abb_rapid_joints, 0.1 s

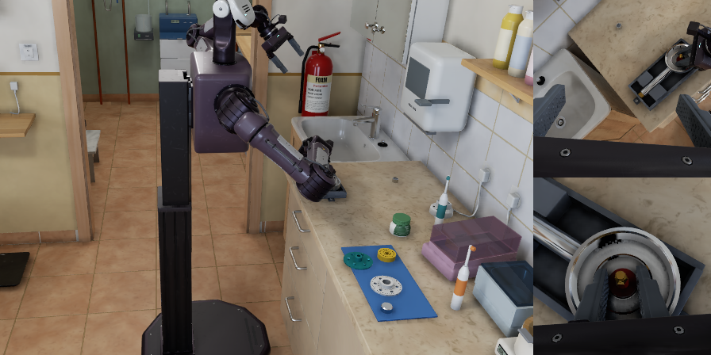R joints 51 27 -82 107 -39 -51 -87, 458 72 39, 50 38 -78, 60 -80 0, 27. L joints 66 105 1 144 -83 37 -80, 337 272 447, 64 -22 -73, -64 -68 -36, 110. Torso joints 806. Base. Camera -139 -1762 997, 17 88 -45, 98 -17 5
T_ROB_R: MoveAbsJ [51.2,27.2,-82.2,106.6,-38.6,-51.2,-86.9], vmax, fine, tool0;
T_ROB_R: g_MoveTo 26.8;
T_ROB_L: MoveAbsJ [66.3,104.7,1.2,143.6,-83.0,36.9,-79.8], vmax, fine, tool0;
T_ROB_L: g_MoveTo 110.0;
Set_torso [806.3];
Set_base [0.0,0.0,0.0];

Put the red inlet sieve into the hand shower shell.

T_ROB_R: MoveAbsJ [51.2,27.2,-82.3,106.4,-38.7,-51.2,-86.9], vmax, fine, tool0;
T_ROB_R: g_MoveTo 41.8;
T_ROB_L: MoveAbsJ [66.2,104.7,1.3,143.6,-82.9,37.0,-79.8], vmax, fine, tool0;
